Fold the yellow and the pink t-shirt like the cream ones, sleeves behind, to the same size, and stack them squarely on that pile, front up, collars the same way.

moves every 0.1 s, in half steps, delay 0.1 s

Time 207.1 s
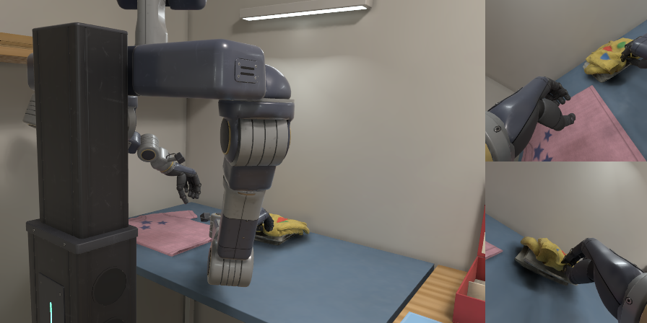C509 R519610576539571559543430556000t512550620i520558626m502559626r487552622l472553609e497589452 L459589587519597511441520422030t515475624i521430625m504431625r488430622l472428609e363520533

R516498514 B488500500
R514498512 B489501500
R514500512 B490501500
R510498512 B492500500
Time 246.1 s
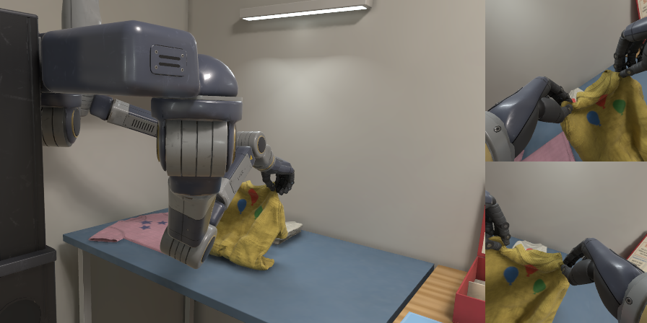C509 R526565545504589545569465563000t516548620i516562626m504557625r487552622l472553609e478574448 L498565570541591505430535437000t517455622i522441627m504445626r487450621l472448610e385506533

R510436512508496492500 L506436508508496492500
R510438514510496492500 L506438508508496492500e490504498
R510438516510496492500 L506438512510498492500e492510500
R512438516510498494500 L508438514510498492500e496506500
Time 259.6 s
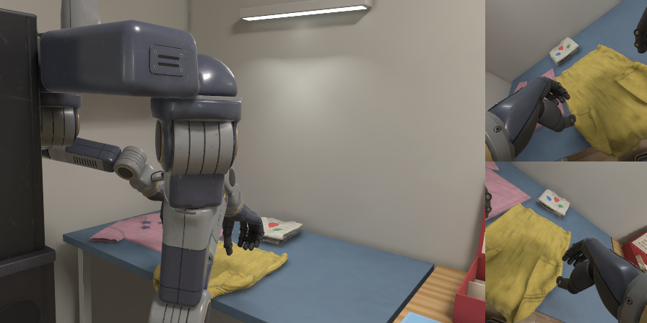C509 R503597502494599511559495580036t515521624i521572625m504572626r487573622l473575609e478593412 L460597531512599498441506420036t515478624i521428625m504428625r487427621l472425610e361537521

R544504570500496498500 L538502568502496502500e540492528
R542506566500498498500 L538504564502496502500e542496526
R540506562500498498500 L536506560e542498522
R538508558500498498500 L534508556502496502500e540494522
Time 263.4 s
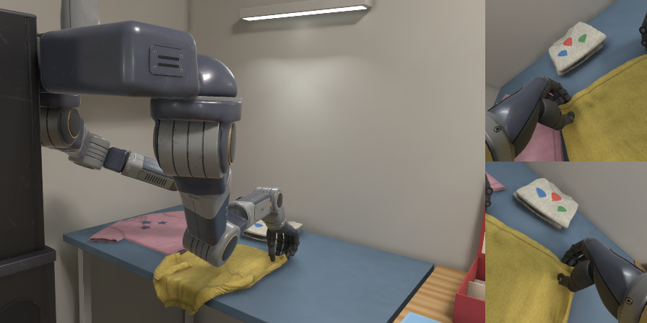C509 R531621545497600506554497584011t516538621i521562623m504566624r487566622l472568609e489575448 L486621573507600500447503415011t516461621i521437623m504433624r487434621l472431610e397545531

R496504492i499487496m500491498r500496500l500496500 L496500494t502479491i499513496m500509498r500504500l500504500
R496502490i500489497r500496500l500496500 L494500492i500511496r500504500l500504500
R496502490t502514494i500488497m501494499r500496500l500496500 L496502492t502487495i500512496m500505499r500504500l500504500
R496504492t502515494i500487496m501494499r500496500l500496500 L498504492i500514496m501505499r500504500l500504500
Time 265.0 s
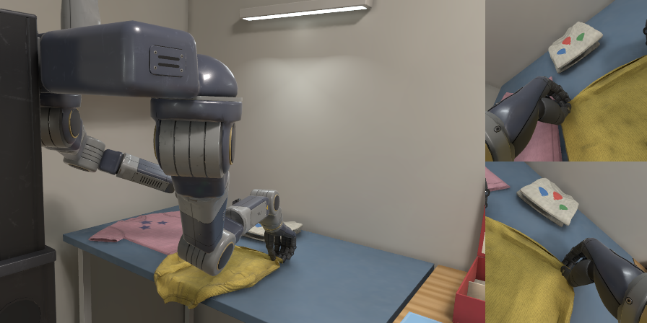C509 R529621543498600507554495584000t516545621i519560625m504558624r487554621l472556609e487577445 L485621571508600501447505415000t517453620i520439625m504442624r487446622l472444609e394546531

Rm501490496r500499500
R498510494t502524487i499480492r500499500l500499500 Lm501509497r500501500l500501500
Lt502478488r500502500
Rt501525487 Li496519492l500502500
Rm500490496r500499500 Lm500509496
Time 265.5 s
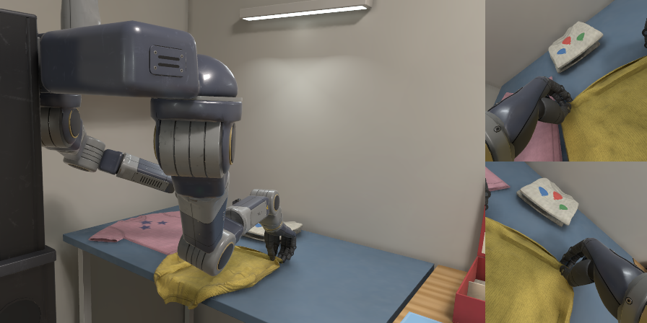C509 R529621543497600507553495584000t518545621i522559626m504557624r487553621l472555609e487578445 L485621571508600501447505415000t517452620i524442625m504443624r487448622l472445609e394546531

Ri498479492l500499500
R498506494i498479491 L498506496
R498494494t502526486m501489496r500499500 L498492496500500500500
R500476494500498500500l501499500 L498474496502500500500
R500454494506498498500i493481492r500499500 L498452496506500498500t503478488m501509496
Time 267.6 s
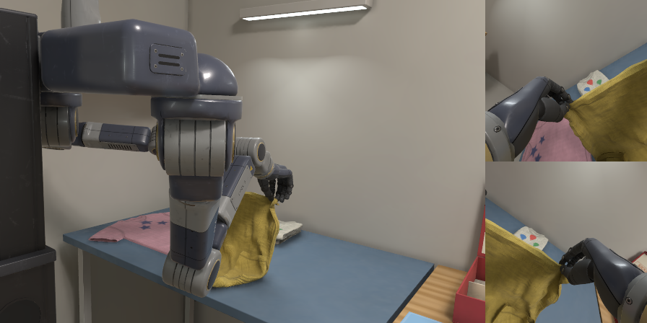C509 R524570526516592536549461578000t518546621i524558626m504554625r487549621l472551609e481585433 L479569556526592530451540423000t513449620i522444626m503443626r487450622l473449609e373532529

R500496494 Li497520491e500500500
hold
Lm501513494r500501500
hold
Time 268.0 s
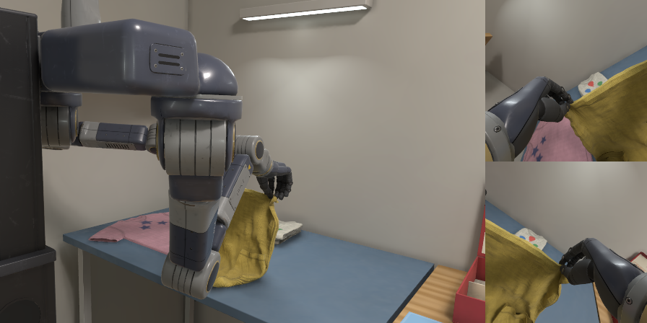C509 R524569526516592536549461578000t518546621i524558626m504554625r487549621l472551609e481585433 L479569555526592530451540423000t514449620i525446626m503443626r487450622l473449609e373532528

L500498496
Lt505477487l500501500
hold
B494500500
B481500500
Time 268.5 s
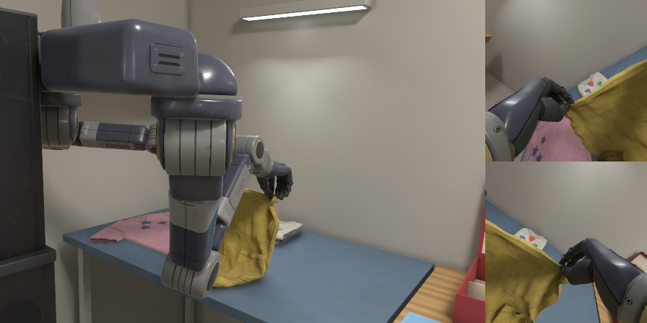C509 R524570526516592536550461578000t518546621i524558626m504554625r487549621l472551609e480585433 L478570555526592530450539423000t514449620i526446625m502443627r487451622l472449609e373532528

B469500501
B466500501
B475501501
B490501500
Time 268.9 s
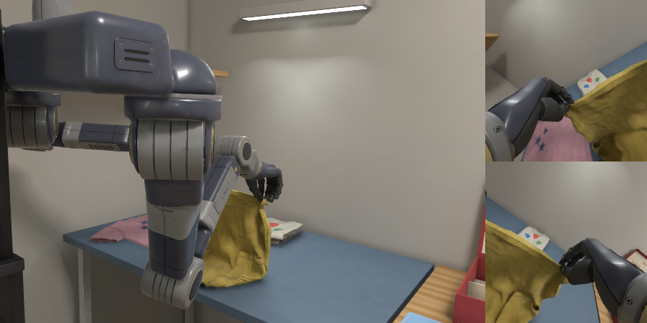C509 R513568513516591537549460577000t518546621i524558626m504554625r487549621l472551609e472585422 L468568543527591531451541423000t514449620i526446625m502443627r487451622l472450609e364532517

hold
hold
hold
hold
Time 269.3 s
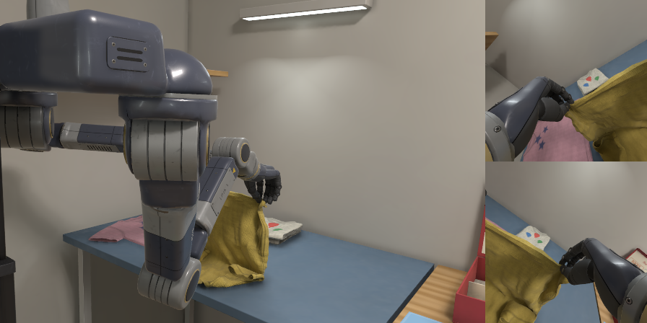C509 R516570517515592536550462578000t518546621i524558626m504554625r487549621l472551609e472585423 L471570546526592530450539422000t514449620i526446625m502443627r487451622l472450609e365532518

hold
hold
hold
hold
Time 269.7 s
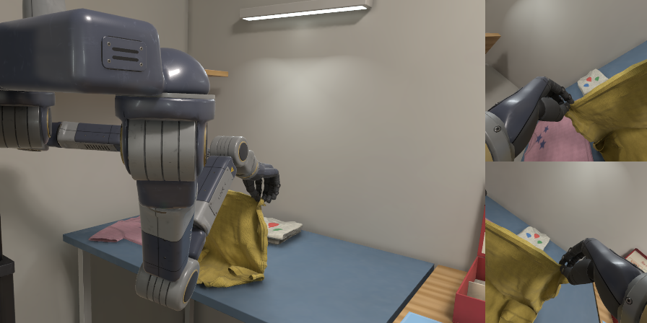C509 R515569515516592536549461578000t518546621i524558626m504554625r487549621l472551609e472585423 L469569544526592530451540423000t514449620i526446625m502443627r487451622l472450609e364532518

hold
hold
hold
hold
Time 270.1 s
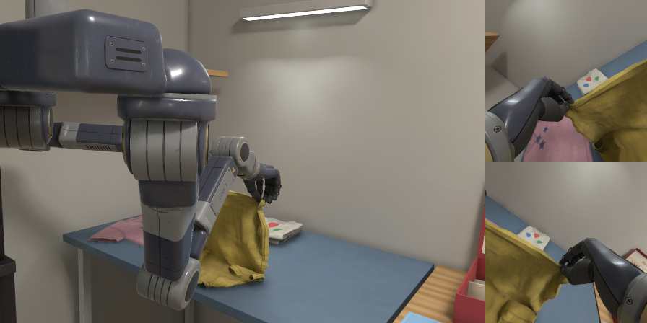C509 R515569515516592536549461578000t518546621i524558626m504554625r487549621l472551609e472585423 L470569545526592530451540423000t514449620i526446625m502443627r487451622l472450609e364532518

hold
hold
hold
R500496496 L500496496
R498490490504500498500 L496490490502500498500
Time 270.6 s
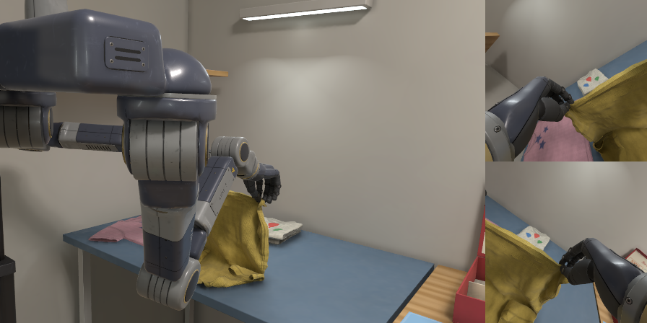C509 R515569515516592536549461578000t518546621i524558626m504554625r487549621l472551609e472585423 L470569545526592530451540423000t514449620i526446625m502443627r487451622l472450609e364532518

R494482482506502496500 L494482482506502496500
R492472474506502496500 L490472474506500496500
R490464466506500496500 L488464466506500496500
R488462462508500496500 L488460462508500496500
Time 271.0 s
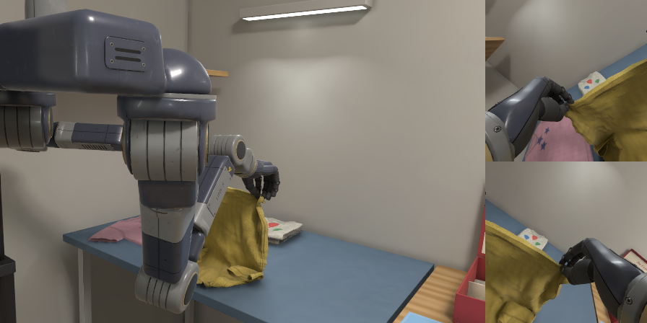C509 R513563511519589541549456575000t518546621i524558626m504554625r487549621l472551609e472586420 L468563540529589534451544425000t514449620i526446625m502443627r487451622l472450609e362532517

R488462460508500496500 L488460460508500496500e498488500
R488462458506500496500 L488464458506500496500e496484502
R486464458506500496500 L488466458506500496500
R486468456506500496500 L486466458506500496500
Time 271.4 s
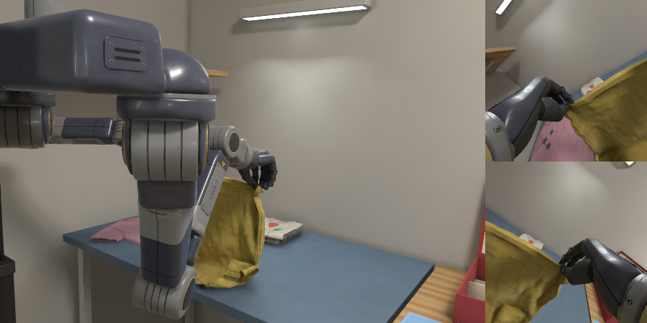C509 R511556503521587545547451573000t518546621i524558626m504554625r487549621l472551609e471587418 L465556532532587538453549427000t514449620i526446625m502443627r487451622l472450609e361530517

R486470454506500496500 L486468456506500496500
R486470454504500496500 L486470454506500496500e508492504
R486472454504500496500 L486472452506500498500e512488508
R484474454506500496500 L484474452506500498500e516492508
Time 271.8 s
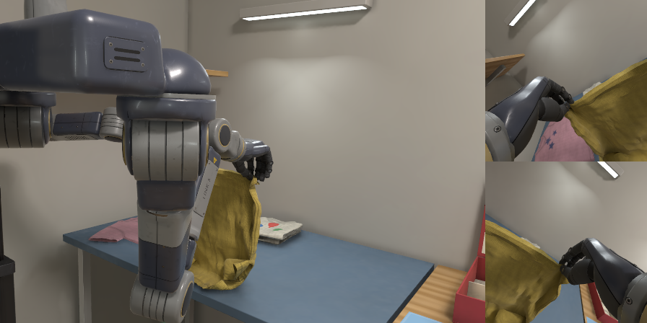C509 R508549494524584548546446571000t518546621i524558626m504554625r487549621l472551609e471588415 L462549523534584542455554429000t514449620i526446625m502443627r487451622l472450609e362528517

R486478454 L486478456504500496500e516492508
R488484464504500498500 L488484464504500498500
R492488474 L492488474
L496494486
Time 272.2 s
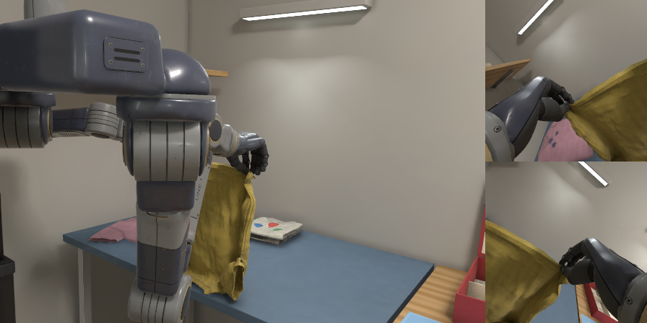C509 R505545485526582552544443569000t518546621i524558626m504554625r487549621l472551609e470589413 L459545514536582545456557431000t514449620i526446625m502443627r487451622l472450609e366527519

R500498494 L500498494
hold
hold
hold
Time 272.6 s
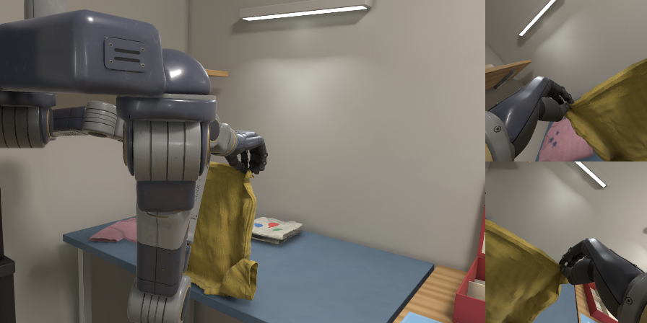C509 R505545484526582551544443569000t518546621i524558626m504554625r487549621l472551609e470589413 L459545514536582545455557431000t514449620i526446625m502443627r487451622l472450609e366527519

hold
L500498496
hold
hold
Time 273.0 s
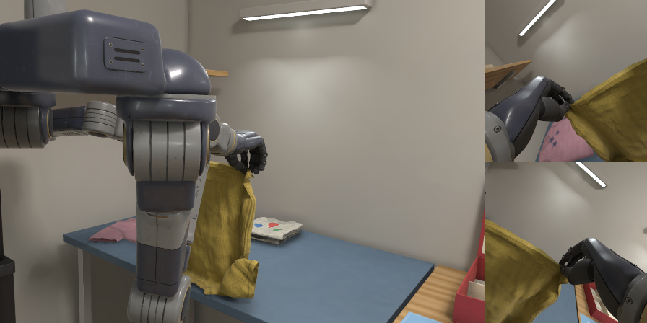C509 R505545484526582551544443569000t518546621i524558626m504554625r487549621l472551609e470589413 L459545514536582545455557431000t514449620i526446625m502443627r487451622l472450609e367527519

L500498496
hold
hold
hold
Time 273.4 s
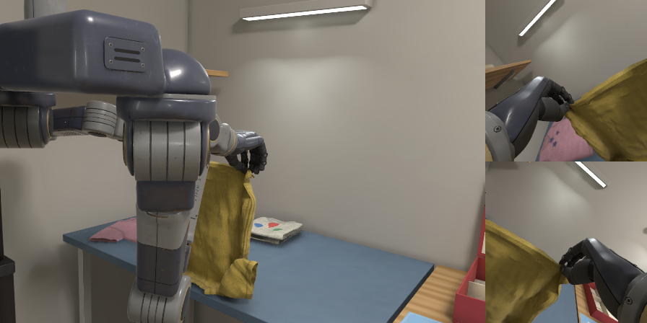C509 R505545484526582551544443569000t518546621i524558626m504554625r487549621l472551609e470589413 L459545514536582545455557431000t514449620i526446625m502443627r487451622l472450609e367527520

hold
hold
hold
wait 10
R500482498 L502482498502500498500
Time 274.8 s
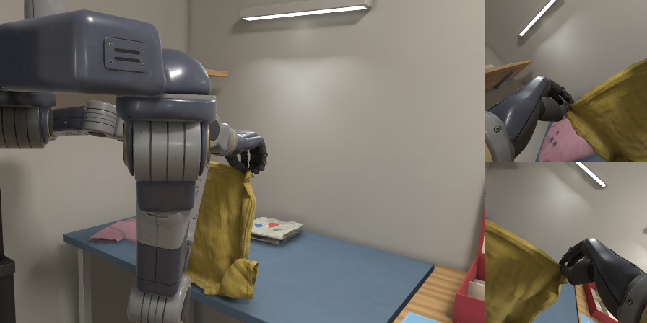C509 R505545484526582551544443569000t518546621i524558626m504554625r487549621l472551609e470589413 L459545514536582545455557431000t514449620i526446625m502443627r487451622l472450609e367527520

R502464500502500498500 L504466500
R504454502 L504454502e508476504
R504448502502500498500 L504448502502500498500e506470504
R504444502504500498500 L502444502504500498500
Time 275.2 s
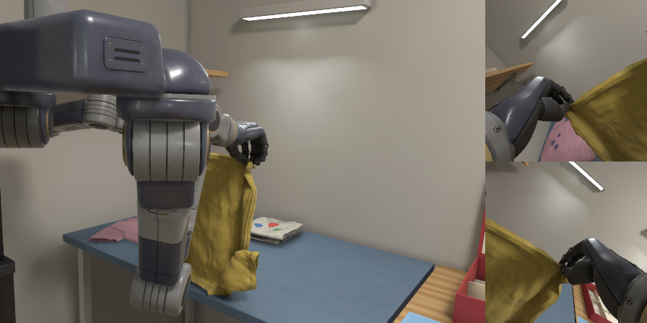C509 R505537485527581552544442568000t518546621i524558626m504554625r487549621l472551609e469583424 L460537514537581545456558432000t514449620i526446625m502443627r487451622l472450609e368522520

R504446500 L502444500504500498500
R504452500 L504452500
R502460500502500498500 L504462500502500498500
R502478498 L502478498
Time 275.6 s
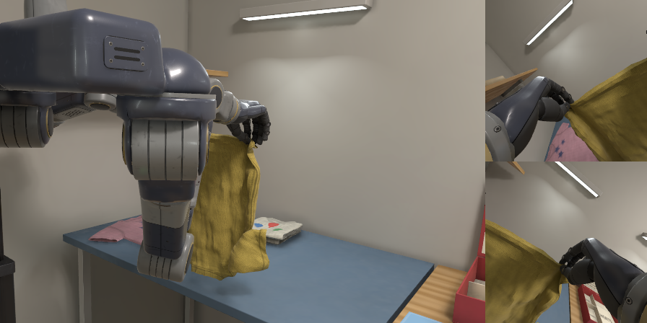C509 R506526486527580553543440568000t518546621i524558626m504554625r487549621l472551609e469575436 L461526515538580547457560433000t514449620i526446625m502443627r487451622l472450609e370518521

hold
hold
hold
hold
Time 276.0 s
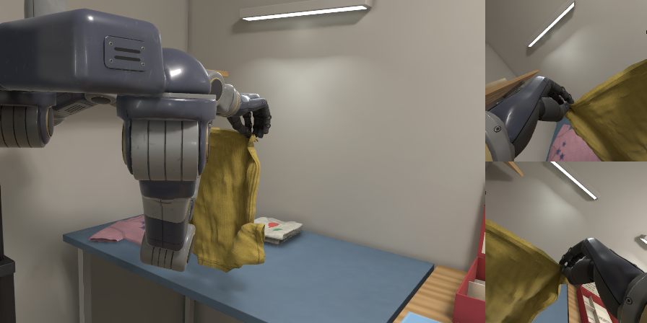C509 R506524486528580554543440567000t518546621i524558626m504554625r487549621l472551609e469574437 L461524515538579547457561433000t514449620i526446625m502443627r487451622l472450609e370518521

hold
hold
hold
hold
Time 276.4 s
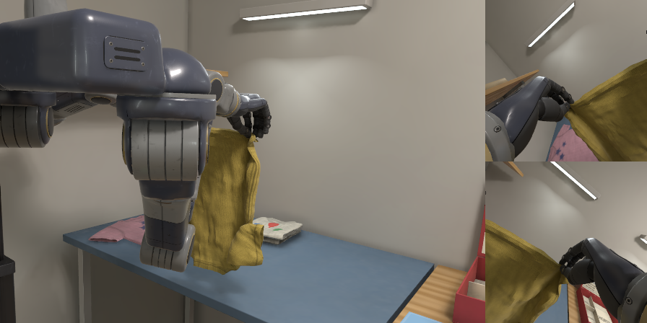C509 R506524486528580554543440567000t518546621i524558626m504554625r487549621l472551609e469574437 L461524515538579547457561433000t514449620i526446625m502443627r487451622l472450609e370518521

hold
hold
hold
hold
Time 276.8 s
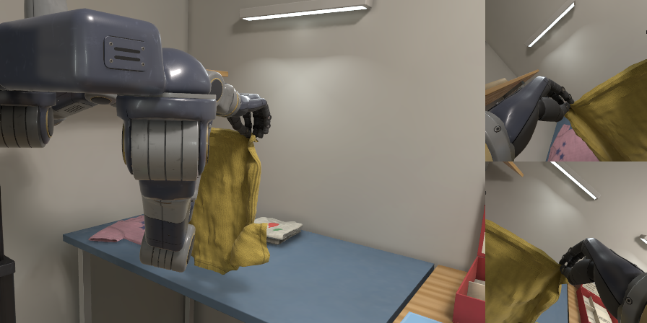C509 R506524486528580554543440567000t518546621i524558626m504554625r487549621l472551609e469574437 L461524515538579547457561433000t514449620i526446625m502443627r487451622l472450609e370518521

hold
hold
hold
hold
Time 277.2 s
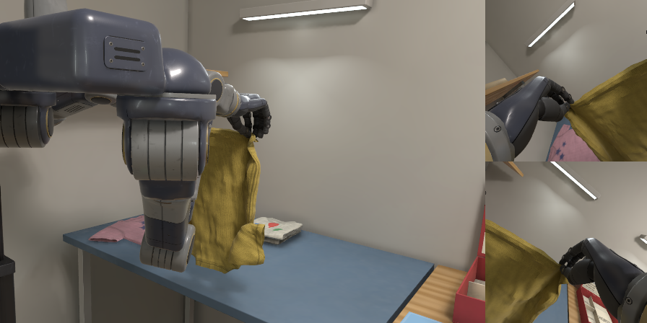C509 R506524486528580554543440567000t518546621i524558626m504554625r487549621l472551609e469574437 L461524515538579547457561433000t514449620i526446625m502443627r487451622l472450609e370518521

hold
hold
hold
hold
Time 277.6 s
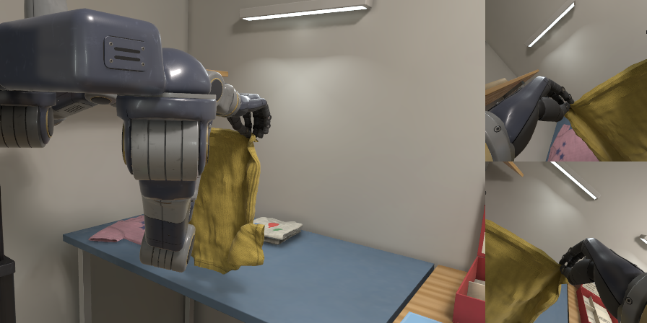C509 R506524486528580554543440567000t518546621i524558626m504554625r487549621l472551609e469574437 L461524515538579547457561433000t514449620i526446625m502443627r487451622l472450609e370518521

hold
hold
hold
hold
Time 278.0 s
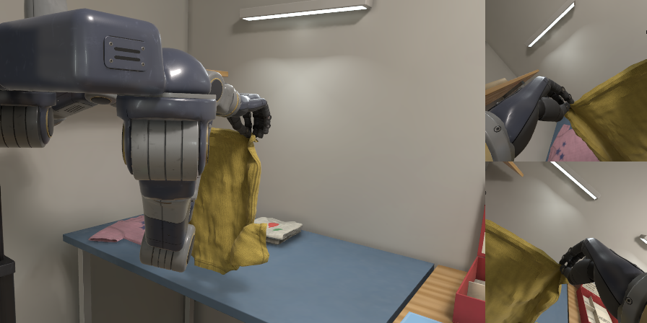C509 R506524486528580554543440567000t518546621i524558626m504554625r487549621l472551609e469574437 L461524515538579547457561433000t514449620i526446625m502443627r487451622l472450609e370518521

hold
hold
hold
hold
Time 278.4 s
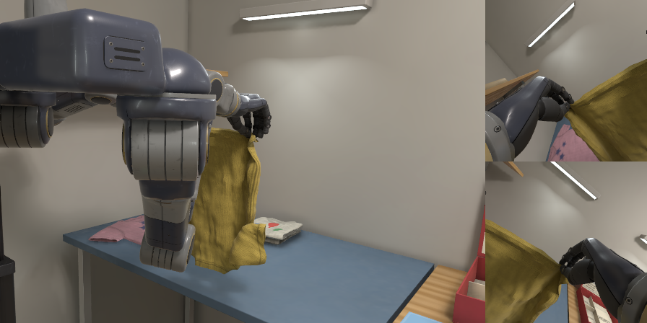C509 R506524486528580554543440567000t518546621i524558626m504554625r487549621l472551609e469574437 L461524515538579547457561433000t514449620i526446625m502443627r487451622l472450609e370518521

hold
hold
B497500500
B486500500
B471500500
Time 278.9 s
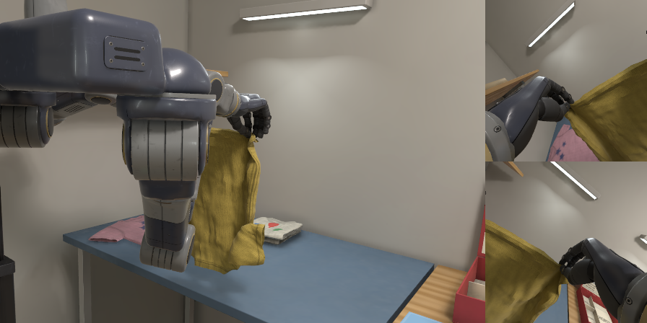C509 R506525486528580554543440567000t518546621i524558626m504554625r487549621l472551609e467574435 L461524515538580547457560433000t514449620i526446625m502443627r487451622l472450609e369518519

B460500499
B460500499
B469500500
B486500500
